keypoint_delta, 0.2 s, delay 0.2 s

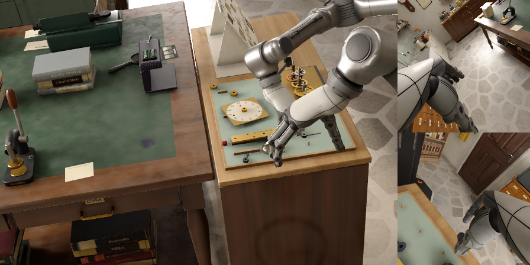R 134 1065 1368, 2 100 -1, 44 -2 -90, 12, tips 16 31 122, 18 71 123, 7 47 80, -11 44 71. L 118 738 890, 0 100 0, 100 0 10, 104, tips 9 10 133, 25 -112 135, 6 -113 135, -11 -113 131. Base. Camera 1172, -8 60 79, 99 13 0

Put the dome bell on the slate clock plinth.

R465521520505500506489501500t500500500i500500500m500500500r500500500
